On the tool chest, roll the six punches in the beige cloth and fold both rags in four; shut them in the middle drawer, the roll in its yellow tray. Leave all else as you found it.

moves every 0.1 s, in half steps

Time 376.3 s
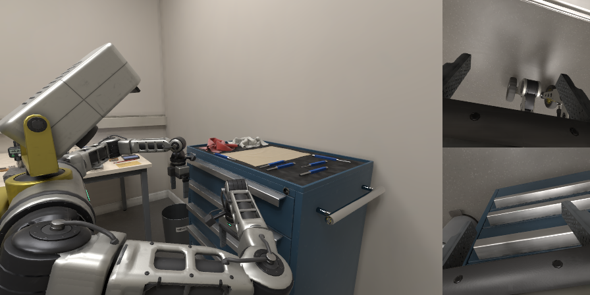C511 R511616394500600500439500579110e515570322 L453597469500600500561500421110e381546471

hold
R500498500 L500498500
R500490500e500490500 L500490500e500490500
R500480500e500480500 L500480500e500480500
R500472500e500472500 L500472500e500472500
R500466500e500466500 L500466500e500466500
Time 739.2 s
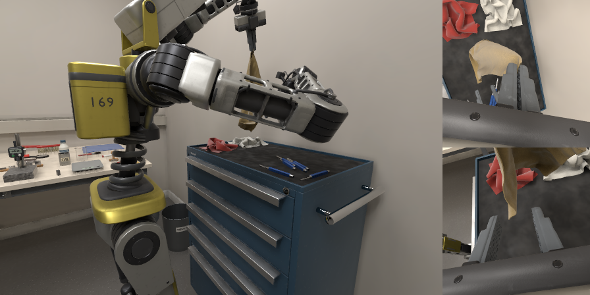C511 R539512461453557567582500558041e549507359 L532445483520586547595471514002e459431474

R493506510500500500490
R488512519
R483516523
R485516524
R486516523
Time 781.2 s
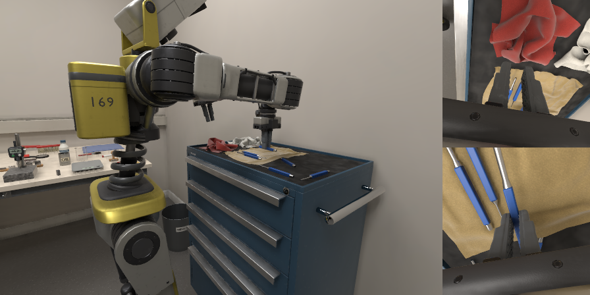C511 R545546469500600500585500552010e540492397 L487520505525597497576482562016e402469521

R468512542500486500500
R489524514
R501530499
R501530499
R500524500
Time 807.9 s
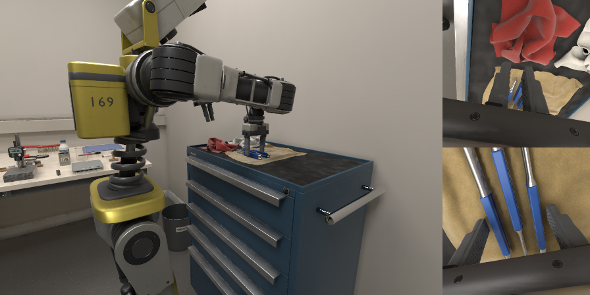C511 R536553471500600500582500557074e539496399 L487520505525597497576483562016e402468520

hold
hold
hold
R500500500500500500497
hold
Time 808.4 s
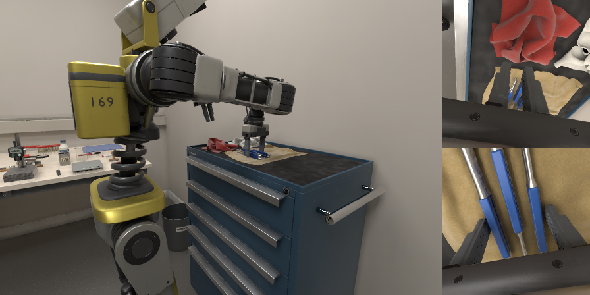C511 R536554471500600500582500557071e538496399 L487520505525597497576483562016e402468520

R500500500500500500497
hold
R500500500500500500497
hold
R500500500500500500497
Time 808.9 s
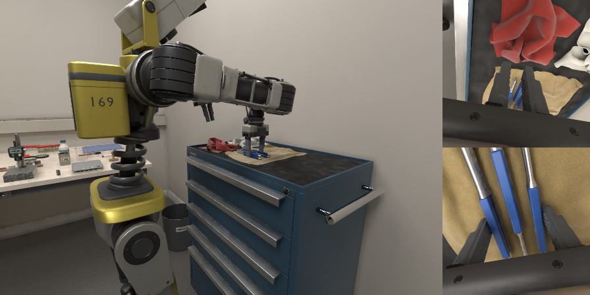C511 R536554471500600500582500557062e538496399 L487520505525597497576483562016e402468520

hold
R500500500500500500497
hold
R500500500500500500497
hold
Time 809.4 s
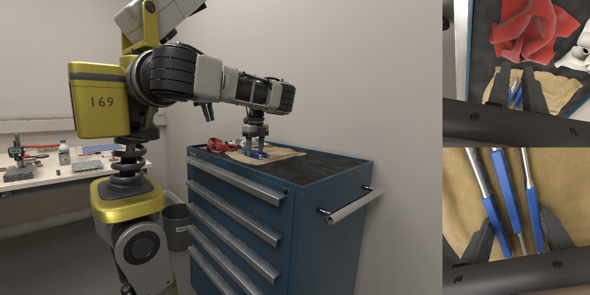C511 R536554471500600500582500557056e538496399 L487520505525597497576483562016e402468520

R500500500500500500497
hold
R500500500500500500497
hold
R500500500500500500497
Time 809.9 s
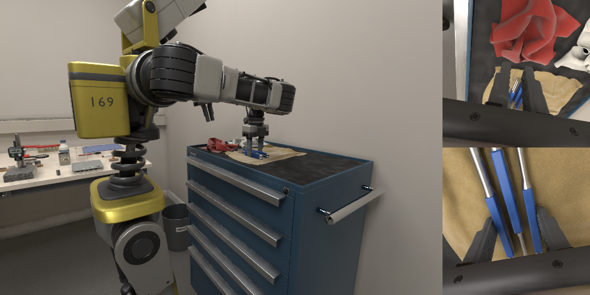C511 R536554471500600500582500557047e538496399 L487520505525597497576483562016e402468520

hold
R500500500500500500497
hold
R500500500500500500497
hold
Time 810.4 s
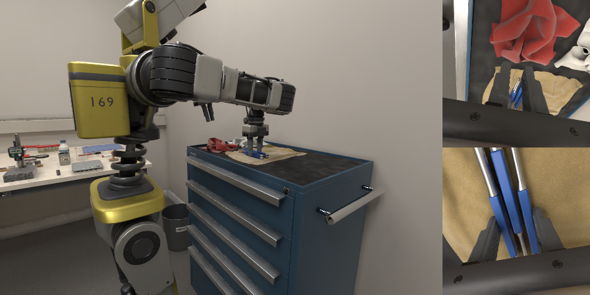C511 R536554471500600500582500557041e538496399 L487520505525597497576483562016e402468520

R500500500500500500497
hold
R500500500500500500497
hold
R500500500500500500497
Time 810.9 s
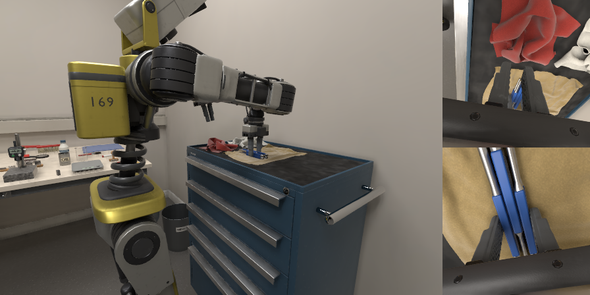C511 R536554471500600500582500557032e538496399 L487520505525597497576483562016e402468520

hold
R500500500500500500497
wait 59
R500500500500500500511
hold
hold
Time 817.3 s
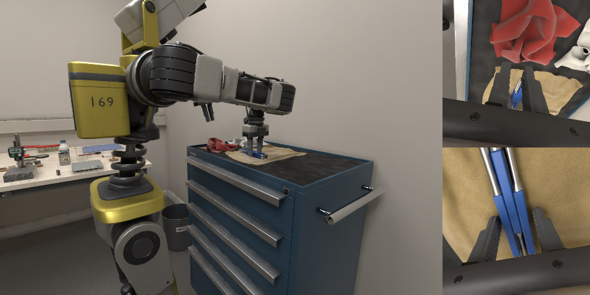C511 R536554471500600500582500557042e538496399 L487520505525597497576483562016e402468520

hold
hold
hold
R500492500
R500476500
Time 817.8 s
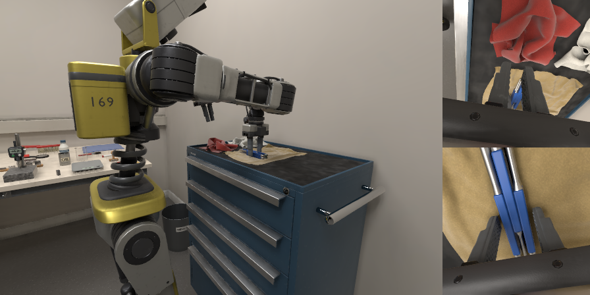C511 R536553471500600500582500557042e539496399 L487520505525597497576483562016e402468520

R500466500
R500464500
R500472500
hold
hold
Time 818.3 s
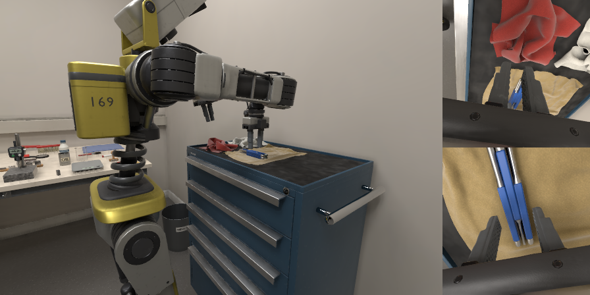C511 R536546472500600500582500557042e539492399 L487520505525597497576483562016e402468520

hold
R500500500
R500500494500500500484 L503502497499500501510
R501496470504500504500 L519520477497502506500
R502494443510500507500 L537538458493506510500
R503494431513500510500 L546544447492506511500
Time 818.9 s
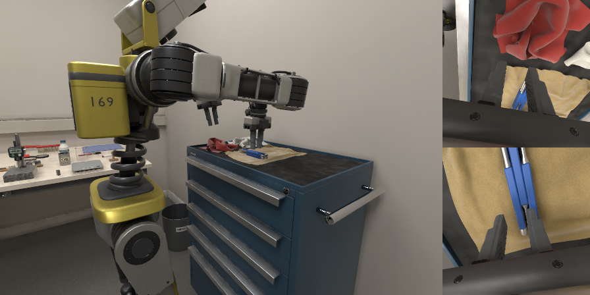C511 R536545463497600505582499557026e544493391 L492525499519598493579489561026e409467521

R502494429513500510500 L546544447492506511500e583488497
R500494431513500510500 L544546448490506513500e585492493
R500496431510500510500 L543546450492506511500
R495504442506500506500 L537548458494504506500
R487512456 L529550467
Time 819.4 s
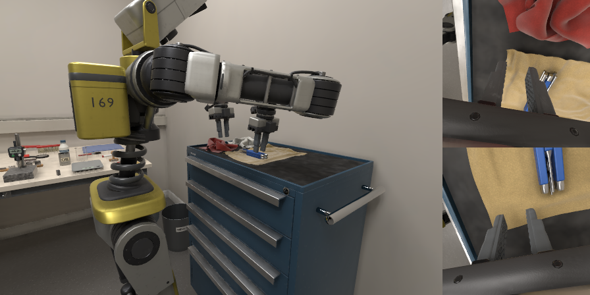C511 R535545446491598515582499557026e551496368 L503538486510599486582500557026e431467519

R482518464499500501500 L522552474
R485516466 L522548477
R491510478 L515528484
L506508494
hold
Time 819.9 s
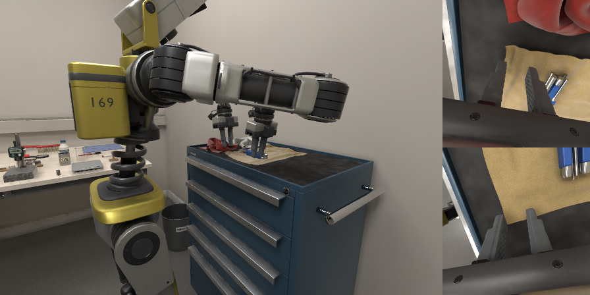C511 R533548440490598514582500557026e551498362 L507546482510598486582500557026e439470518

L499500501
R501502501 L500502500
R500510500 L499512501
R500520500 L497524503
R501524499 L497532503
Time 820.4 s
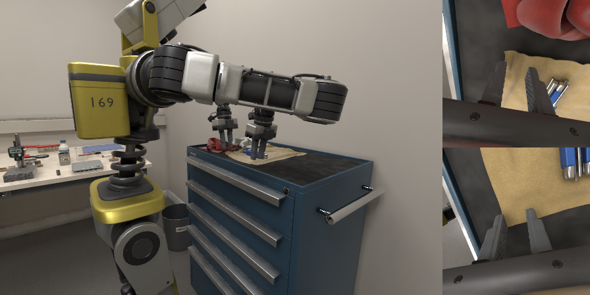C511 R533550440490598514582500557026e551499362 L506550482510598486582500557026e439472518

R501524499 L499530501
R500520500 L499522501e508500497
R500512500 L497514500e504498499
R500508500 L500508500
R500508500 L500508500
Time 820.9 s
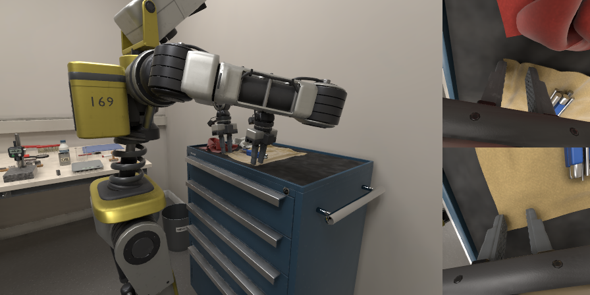C511 R533554440490598514582500557026e551501361 L506554483510598486582500557026e440473518

R500506500
hold
hold
R500504500500500500497 L500502500500500500497
R501504501500500500496 L501502501
R501504501500500500497 L503502503500500500497
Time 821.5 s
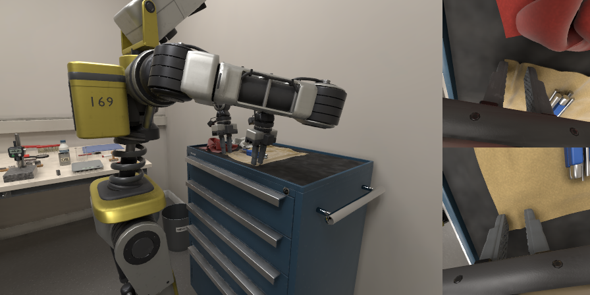C511 R533555441490598514582500557020e551501361 L506555483511598486582499557020e440473518

R503504503
R504504501500500500497 L501502501500500500497
L503502503
R503504500500500500497 L503502503500500500497
R503504503 L504502501
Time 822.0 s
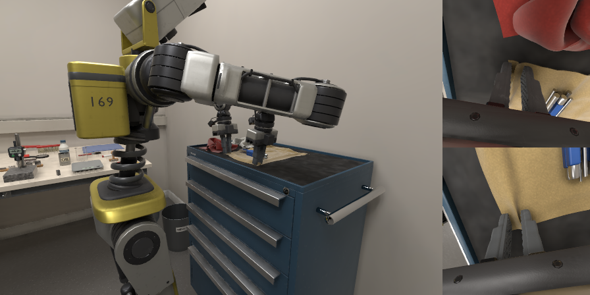C511 R533555441490598515582500557014e551501362 L507555483511598486582499557014e440474518

R503504503499500501497 L504502501500500500497
R504504501
R504504501500500500497 L501502501499500501497
L501502501
R501504501500500500497 L503502503500500500497
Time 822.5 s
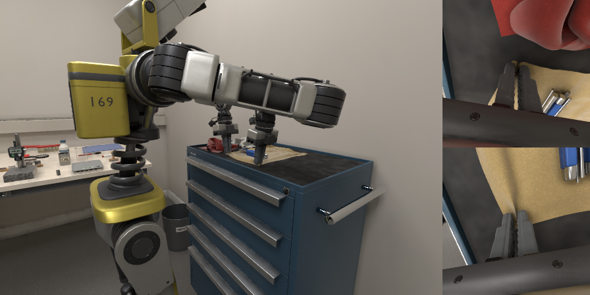C511 R534555441490598514582500557002e551501362 L507555483510598485582500557002e440474518

R504504501
hold
L501502501
R501504501
L501502501501500501508
hold
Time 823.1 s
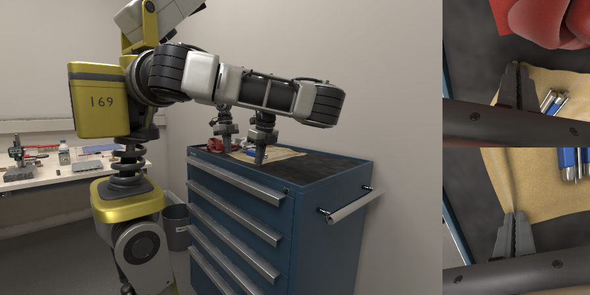C511 R534555442490598514582500557002e550501362 L508555484510599486582500557003e441474518

L501502501500500500500
hold
hold
R506484500 L501486501
R511464503 L506468503
